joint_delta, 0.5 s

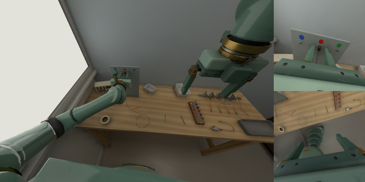R joints 119 47 -86 123 -106 122 -143, 345 -175 408, 0 0 -100, 0 -100 0, 110. L joints 38 29 -54 110 129 76 49, 593 151 258, 99 5 -14, 5 -100 0, 31. Torso joints 386. Camera 129 10 622, 67 9 -74, 13 -99 0

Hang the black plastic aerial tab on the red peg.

R499500499500499499500500 L472478479640410672372557
